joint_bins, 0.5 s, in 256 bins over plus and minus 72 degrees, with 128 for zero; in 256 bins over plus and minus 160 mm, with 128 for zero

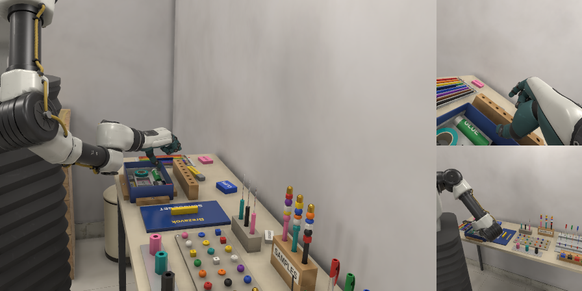R joints -38 25 103 -81 -27 122, 327 -346 93, 58 -13 -80, 71 -41 58, 43, tips 14 7 124, 15 87 126, 6 44 74, -10 40 66, -22 39 59. Torso joints 433. Base. Camera -676 -973 494, 87 40 -29, 43 -90 5

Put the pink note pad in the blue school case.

137 125 142 205 128 28 115 128 128 128 128 128 128 128 128 128 128 128 128 128 128 128 128 128 128 128
